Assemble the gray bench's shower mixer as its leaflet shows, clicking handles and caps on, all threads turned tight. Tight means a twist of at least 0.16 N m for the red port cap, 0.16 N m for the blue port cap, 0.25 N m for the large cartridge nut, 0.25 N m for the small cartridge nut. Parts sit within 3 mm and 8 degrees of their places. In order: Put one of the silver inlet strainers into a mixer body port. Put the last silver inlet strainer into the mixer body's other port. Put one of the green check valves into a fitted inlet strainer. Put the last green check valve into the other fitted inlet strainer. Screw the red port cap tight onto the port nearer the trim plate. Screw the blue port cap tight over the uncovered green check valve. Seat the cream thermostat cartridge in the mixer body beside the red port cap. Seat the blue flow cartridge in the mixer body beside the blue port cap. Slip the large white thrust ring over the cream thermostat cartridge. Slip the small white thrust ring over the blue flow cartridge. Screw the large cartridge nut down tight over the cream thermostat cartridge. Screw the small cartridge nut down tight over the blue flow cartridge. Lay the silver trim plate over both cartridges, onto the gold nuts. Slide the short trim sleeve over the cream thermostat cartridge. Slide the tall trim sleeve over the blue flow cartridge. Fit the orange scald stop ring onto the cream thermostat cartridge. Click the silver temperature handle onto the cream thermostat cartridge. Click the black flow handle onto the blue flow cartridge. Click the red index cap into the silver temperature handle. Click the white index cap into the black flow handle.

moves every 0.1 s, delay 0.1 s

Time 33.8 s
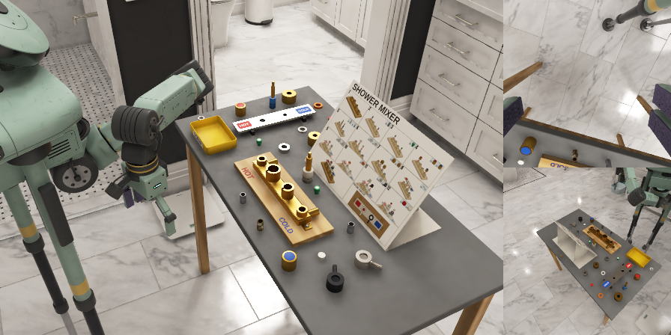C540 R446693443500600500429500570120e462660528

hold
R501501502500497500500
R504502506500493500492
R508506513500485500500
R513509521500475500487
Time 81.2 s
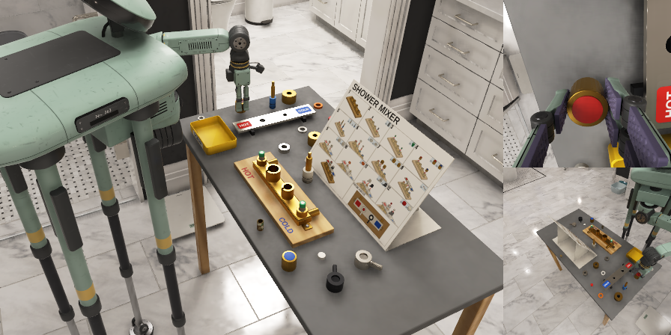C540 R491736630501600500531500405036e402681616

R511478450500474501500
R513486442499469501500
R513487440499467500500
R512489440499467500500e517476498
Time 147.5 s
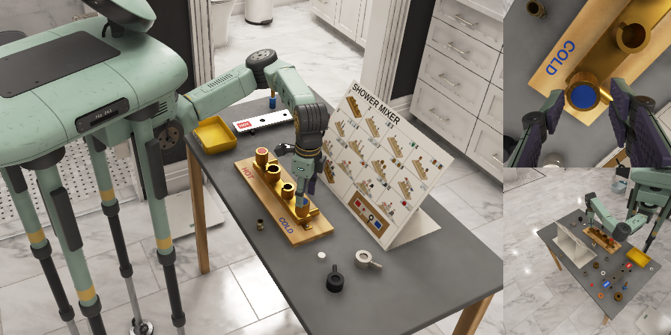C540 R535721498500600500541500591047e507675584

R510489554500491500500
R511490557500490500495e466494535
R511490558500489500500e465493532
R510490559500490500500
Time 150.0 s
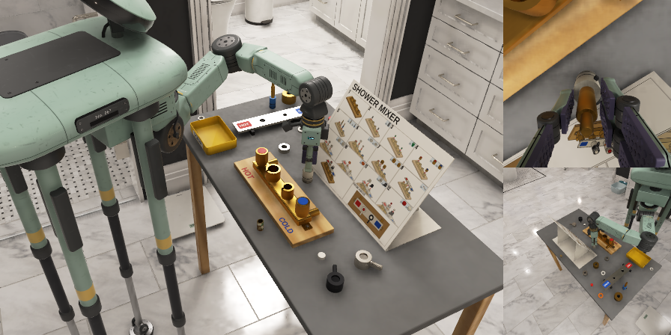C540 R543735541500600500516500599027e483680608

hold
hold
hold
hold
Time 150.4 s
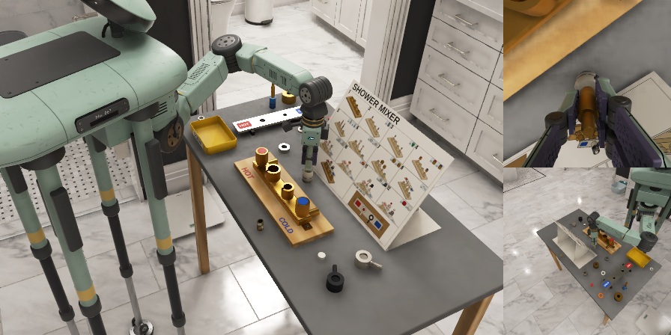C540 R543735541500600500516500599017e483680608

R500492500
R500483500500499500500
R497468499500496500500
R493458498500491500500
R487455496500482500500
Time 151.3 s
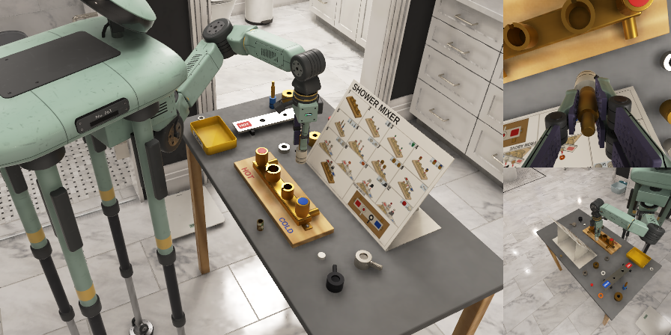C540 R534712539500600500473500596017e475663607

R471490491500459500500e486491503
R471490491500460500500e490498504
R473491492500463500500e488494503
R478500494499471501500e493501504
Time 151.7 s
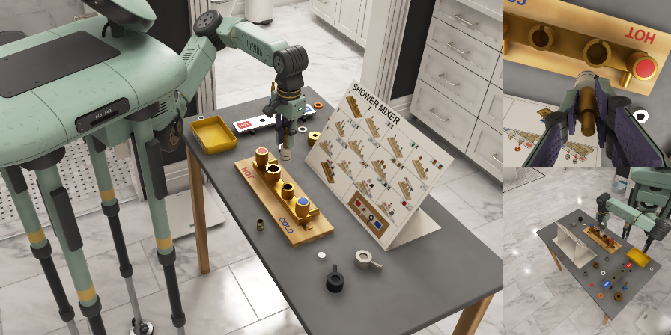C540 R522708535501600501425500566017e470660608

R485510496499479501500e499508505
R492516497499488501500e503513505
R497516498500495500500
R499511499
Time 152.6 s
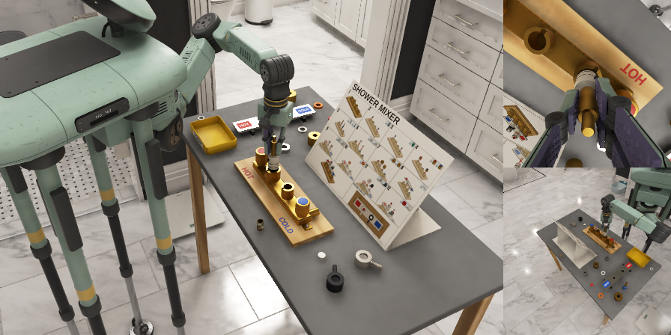C540 R516714533500600500410500544017e470664610

R500505501
R500506500
R499506500
R499506500
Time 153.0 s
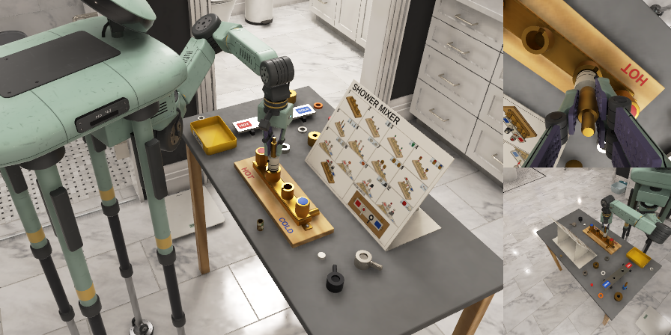C540 R516716533500600500410500544017e470665610

R500506500
R500505500
R500505500
R500505500
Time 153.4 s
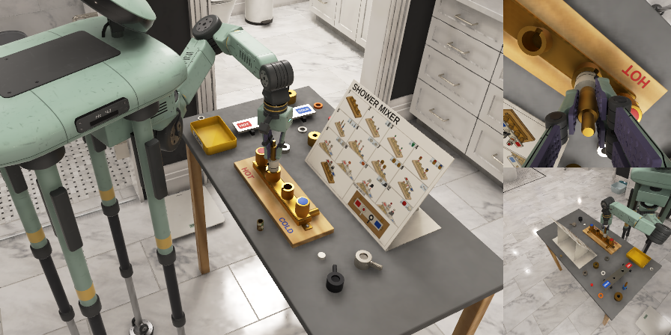C540 R516718533500600500410500544017e470666611

R500506500
R500506500
R500506500
R500505500
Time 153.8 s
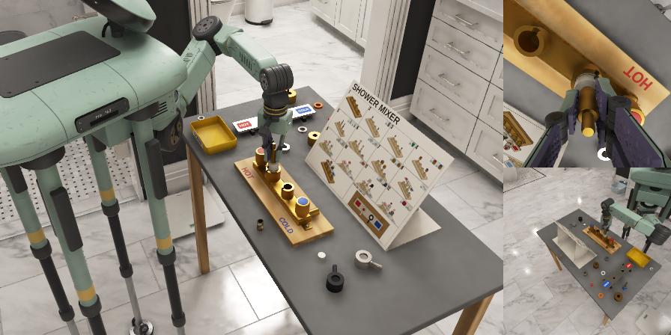C540 R516721533500600500410500544017e470667611

R500505500
R500505500
R500506500
R500506500
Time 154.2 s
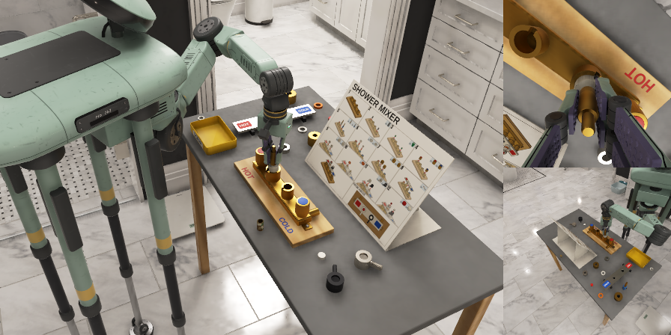C540 R516723533500600500410500544017e471668611

R500504500
R500502500
hold
hold
R500501500500500500511
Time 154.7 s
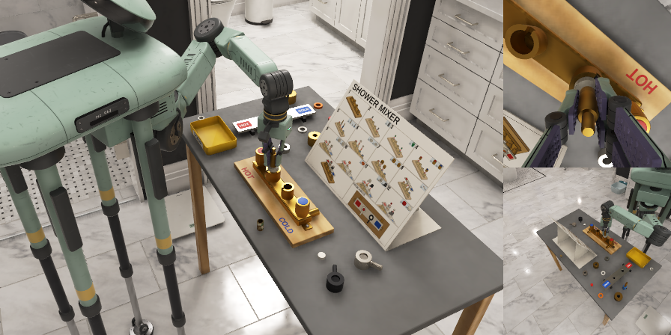C540 R516725533500600500410500544017e471668611

hold
hold
hold
hold
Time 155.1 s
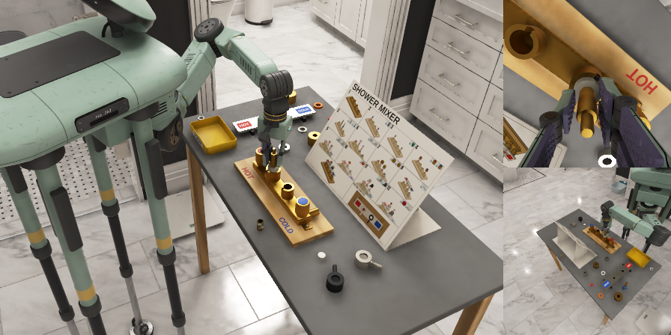C540 R516725533500600500410500544028e471668611

hold
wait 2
R500492500
R500482500
R500467500
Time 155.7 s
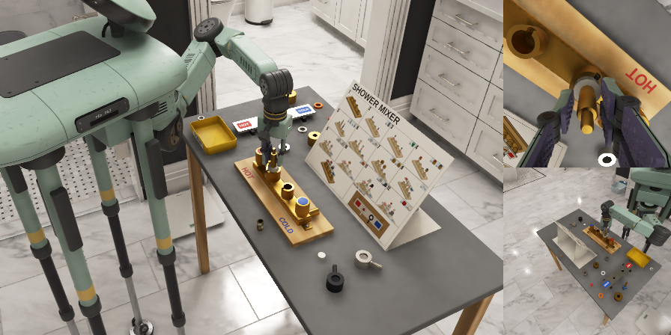C540 R516722533500600500410500544028e470667611

R500456502500499500500
R500457508500497500500
R500468518500494501500
R501484534500489501500
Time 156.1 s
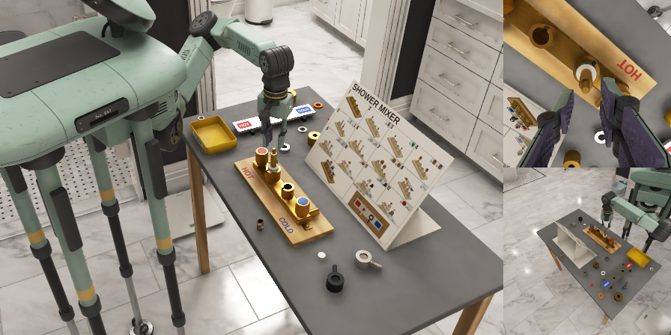C540 R516707535500600500409500542028e468662610

R502496547500485500503
R502503555500482500500
R502504559500480500500
R502505560501480500500
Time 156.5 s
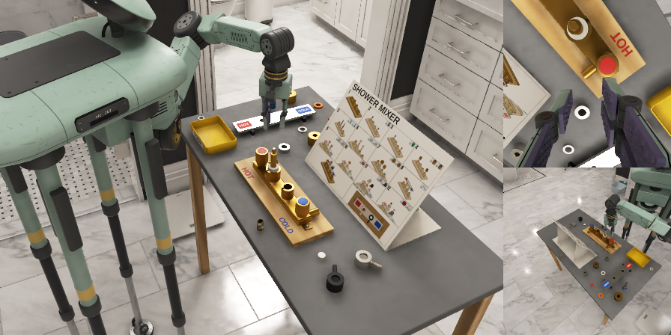C540 R517705555500600499402500521031e456665615

R502504560501480500500
R502504559501481500500
R501505560501480500500
R501505561501480500503
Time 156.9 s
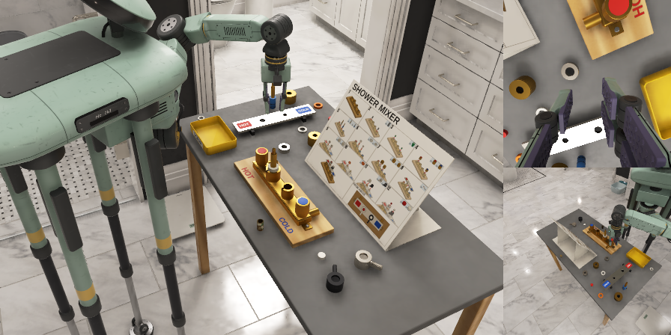C540 R518707582500600499401500490031e439670619

R502504561501480500500
R502504560501480500500
R502505561501480500500
R502505560501480500500
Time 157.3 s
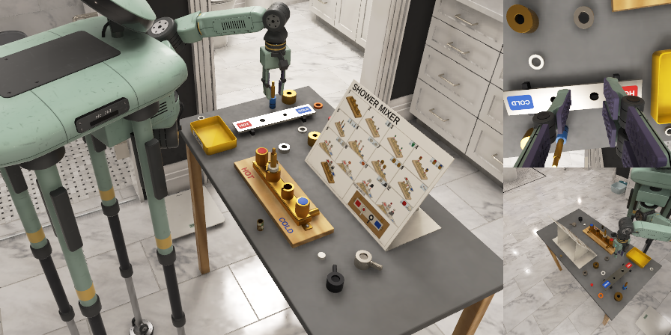C540 R518709607500600499407500462034e432672620

R502504560501480500500
R502504559501480500500
R503505559501481500503
R503507550501484500500
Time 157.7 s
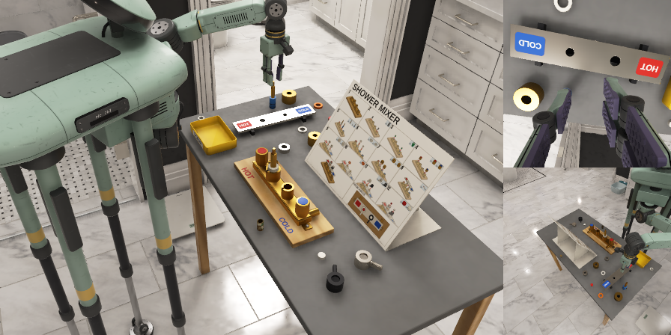C540 R519711631500600499421499438035e433673620

R502509539501487500500
R501513523502492499500
R502515510
R502511502501499500500
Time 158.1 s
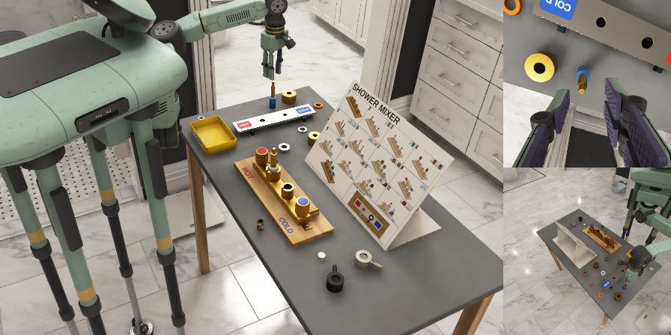C540 R520715642500600500430500429037e434675621

R501505500
hold
hold
R500499500500495500500
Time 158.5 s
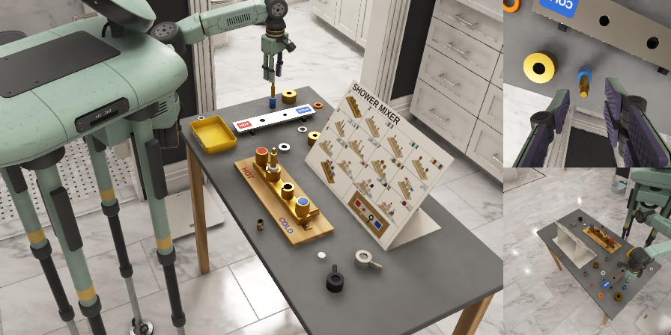C540 R520717642500600500430500429037e434676621

R500499500500488500500
R500499501500476500500
R500500501500466500500
R500500501500459500500
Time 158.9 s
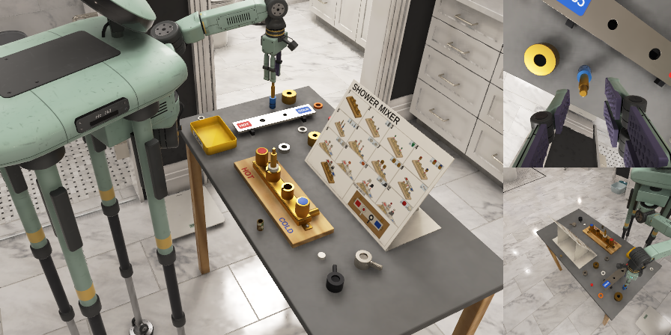C540 R520716643500600500454500411037e434674621

R500500501500456500500
R499499501500455500500
R499500501500456500500
R499500501500457500500
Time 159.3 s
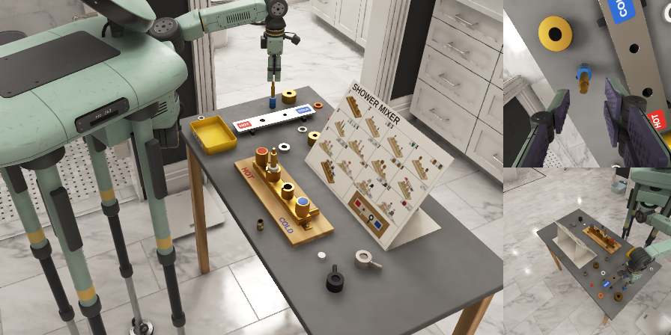C540 R520716643500600500515500401037e434671620

R500500501500456500500
R500500501500455500500
R500500501500455500500
R499499501500456500500
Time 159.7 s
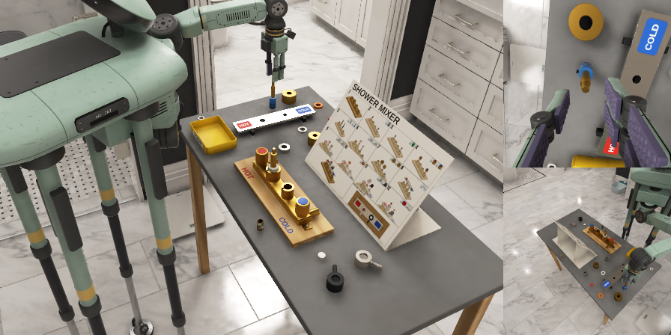C540 R520716643500600500564500424037e434668619

R499500501500456500500
R500500501500457500500
R500500500500460500500e500500500
R500500500500470500500
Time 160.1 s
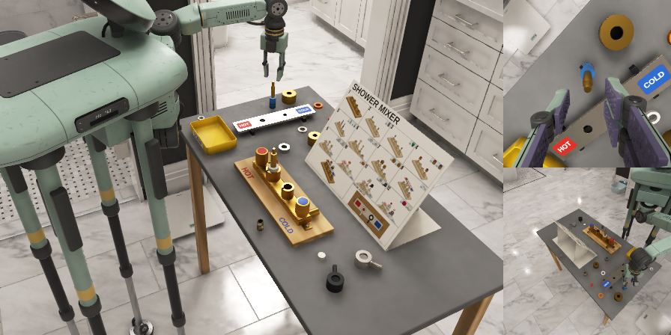C540 R519716644500600500598500481037e433665617

R500501500500480500500
hold
R500500500500497500500
hold
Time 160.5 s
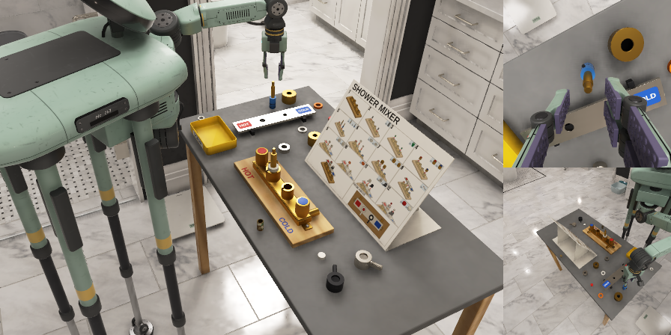C540 R519717644500600500600500499037e433665617

hold
R501507500500501500495e500507503
R501515500500501500492
R501522500500500500500
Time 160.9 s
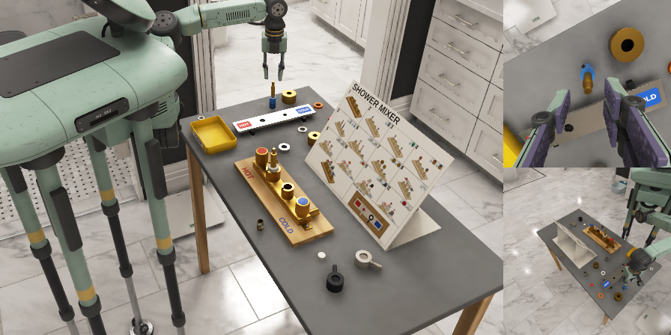C540 R519718644500600500600500499033e433666618

R500525501500500500496
R500527500
R500527500500500500500
R500523500
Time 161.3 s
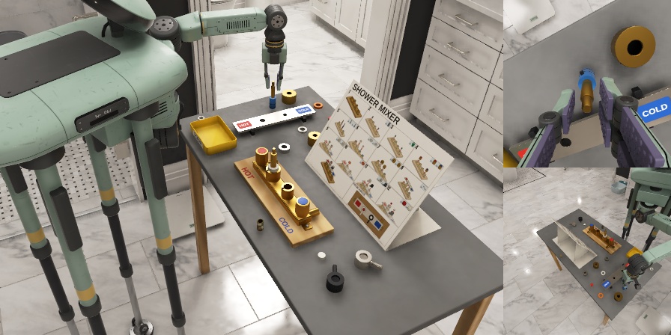C540 R520730644500600500600500499026e433672620

R500517500
R500510500
R500504500
hold
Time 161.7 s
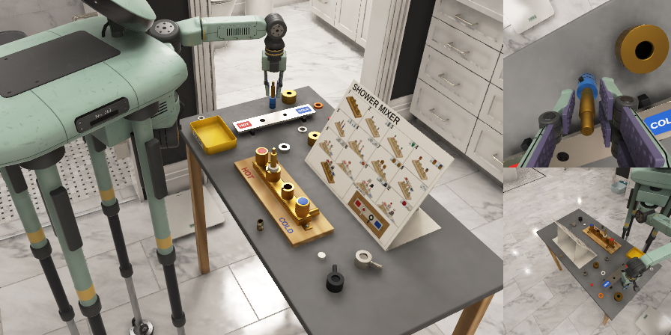C540 R520735644500600500600500499026e432674621

R500500500500500500474
hold
hold
hold
hold
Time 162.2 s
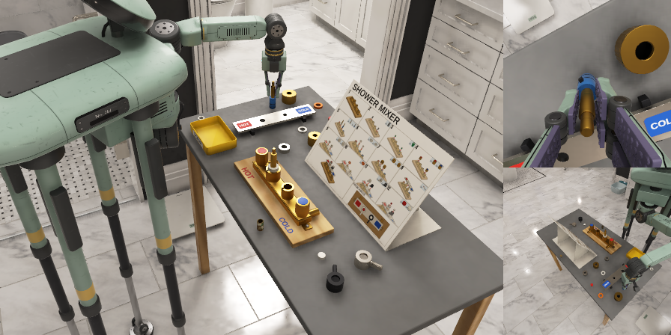C540 R520735644500600500600500499012e432674621

hold
hold
hold
hold
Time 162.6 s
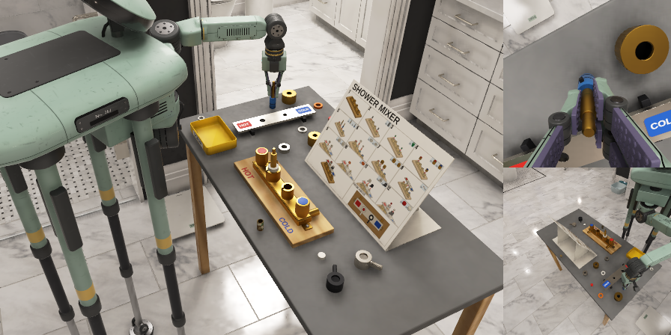C540 R520735644500600500600500499012e432674621

hold
R500492499
R500482498500501500500
R501471494500506500500
R501466487500514500500
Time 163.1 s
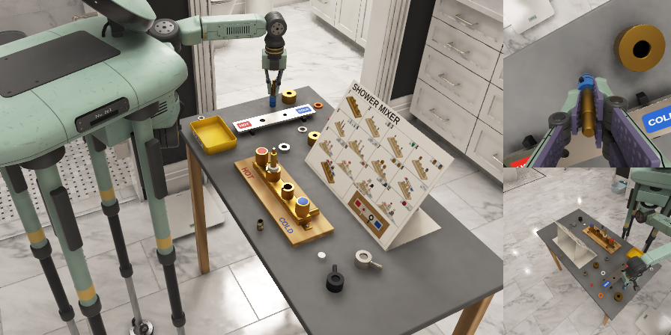C540 R520732644500600500600500498012e432672620

R503473477500525500500
R504484468500533500500
R506492463500539500500
R506495460500542500500
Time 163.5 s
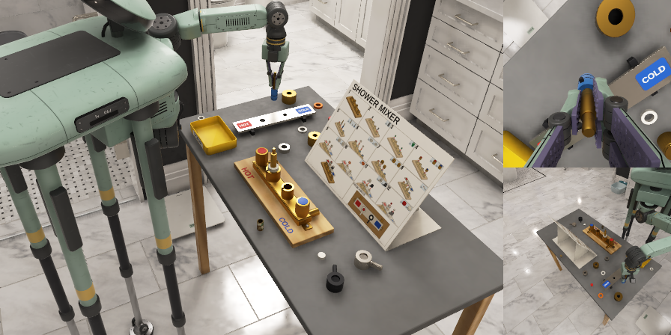C540 R521721633500600500592500461012e432668619

R506496459500543501500
R506496459499543501500
R506496461499542500500
R505496460499543500500
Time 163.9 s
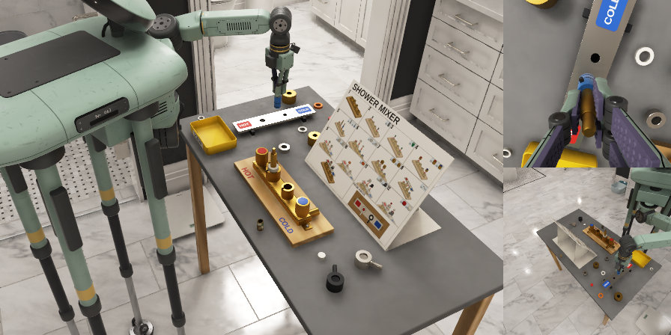C540 R523719617500600500554501416012e434669619

R505496459500543500500
R506495459500543500500
R506496459500543500500e518509502
R506496459499543500500
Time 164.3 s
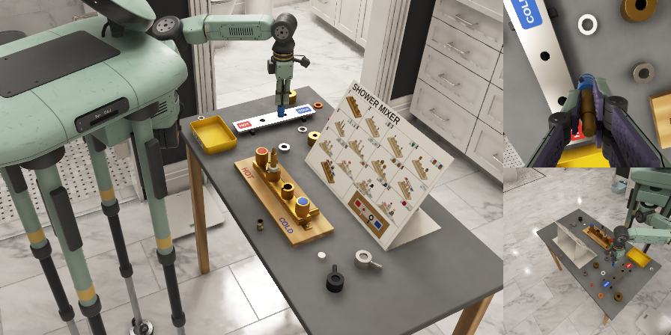C540 R525717600500600501497501400012e439672620

R506496459499543500500
R506495460500542501500
R506496460500542501500e521494496
R506496460499542500500e520490494
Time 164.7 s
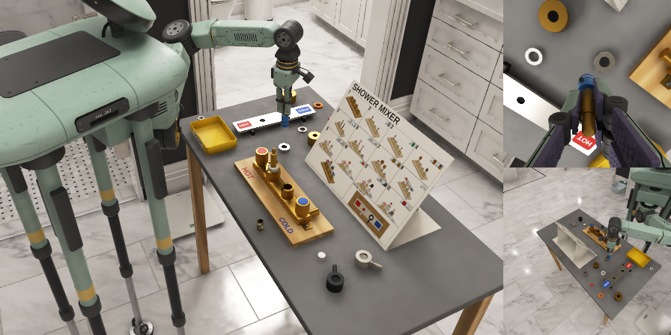C540 R528715584500600501440501420012e448673619

R505496460499543500500
R505495459499543500500
R505496460500542500500
R505496460500542500500
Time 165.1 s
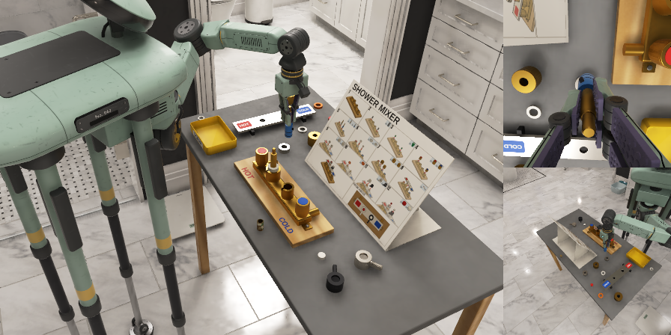C540 R530714569500600500408500462012e456672618

R504496460500542500500e525491489
R503496460499542500500e524490488
R501496461500542500500
R499496461499542500500
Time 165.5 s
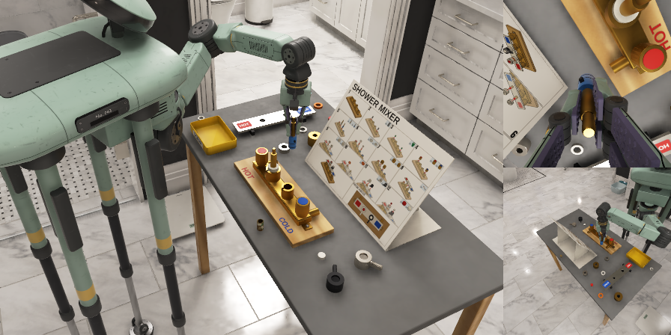C540 R531712553500600500402500521012e467670613

R498496460500543500500
R496495460500542500500e524492484
R494496460500542500500e522488482
R492496460500542500500
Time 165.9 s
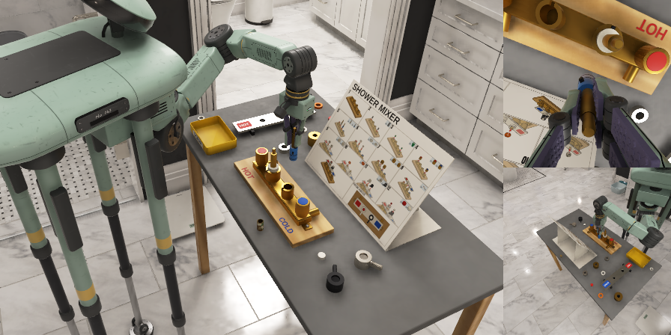C540 R530711536500600500431500573012e480671608

R492496460499543500500
R492496463499540500500
R493499469500534500500
R494504476500526500500e515498486
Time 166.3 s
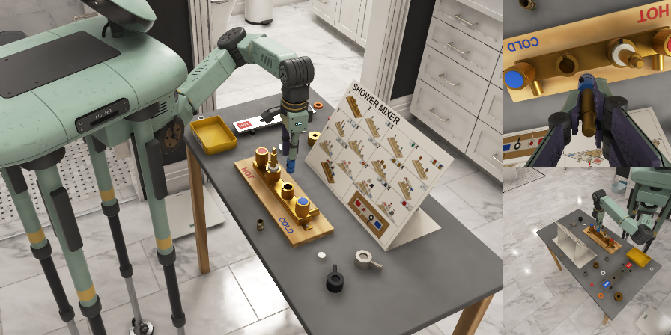C540 R527709520500600500484500599012e491671600

R497510486500515500500e503490493
R499514494500507500500e498493499
R500510498
hold
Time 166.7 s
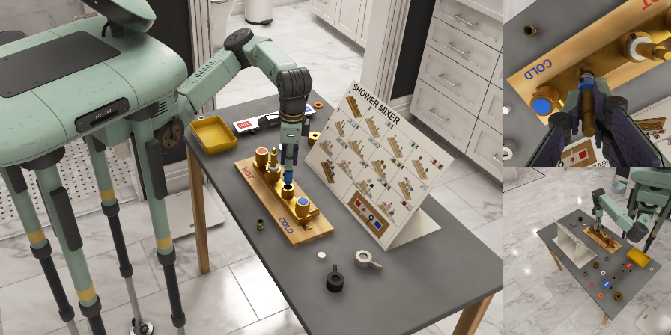C540 R526713513500600501510499599012e494670596

hold
hold
R500500501
R500502501
R500505500
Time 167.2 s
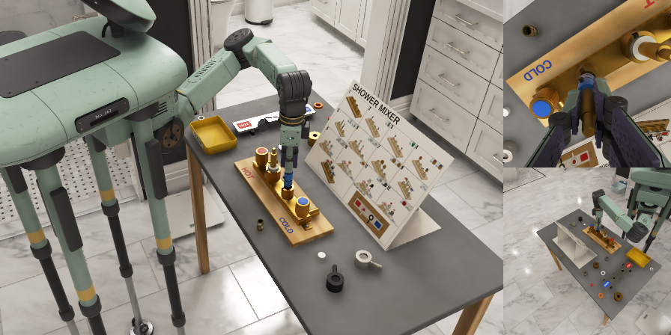C540 R526714513500600500510500599012e494670596

R500506500
R500506500
R500506500
R500506500
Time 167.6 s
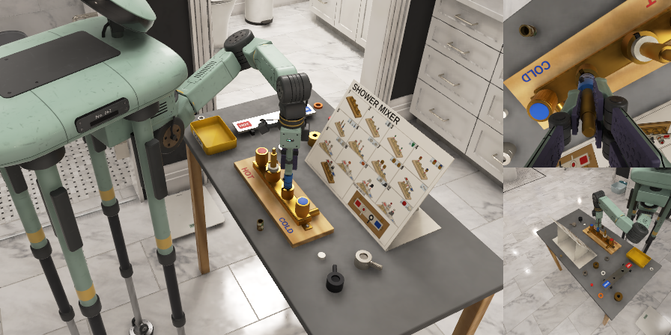C540 R526716513500600500510500599012e494671597

R500506500
R500506500
R500506500
R500505500
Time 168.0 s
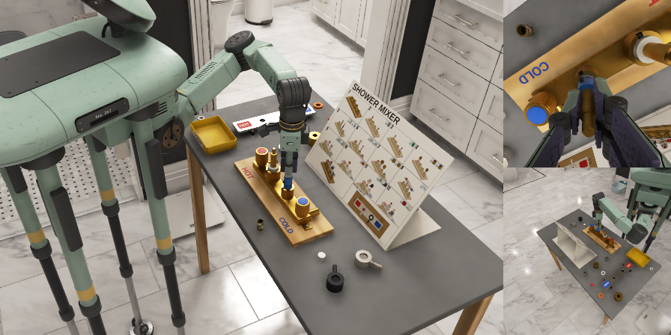C540 R526719513500600500510500599012e495672597

R500505500
R500506500
R500506500
R499506500
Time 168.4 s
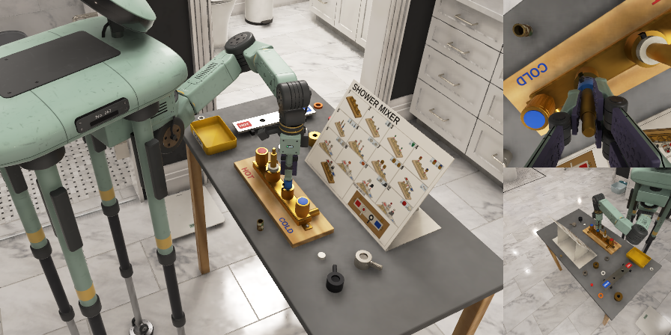C540 R526721513500600500510500599012e495673597

R499506500
R500506500
R500506500
R500505500
